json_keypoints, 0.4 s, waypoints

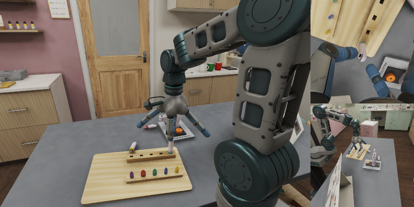R 502 103 978, 0 0 -100, 87 -49 0, 29, tips 0 -24 158, 124 0 138, 0 24 157, -124 0 138. Base. Camera 35 297 1322, 88 -25 -41, -27 -96 0
{"arm": {"points": [501.6, 103.3, 1097.6, 480.6, 115.0, 977.6, 523.1, 91.0, 977.7], "thumb": [0.0, -24.1, 157.6], "index": [123.5, 0.0, 138.4], "middle": [0.0, 23.7, 157.1], "ring": [-124.0, 0.0, 138.2]}, "base": [0.0, 0.0, 0.000]}

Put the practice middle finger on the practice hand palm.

{"arm": {"points": [501.7, 103.3, 1074.6, 480.8, 115.0, 954.6, 523.3, 91.0, 954.7], "index": [123.3, 0.0, 138.7], "middle": [0.0, 24.5, 157.1], "ring": [-123.6, 0.0, 138.2]}}
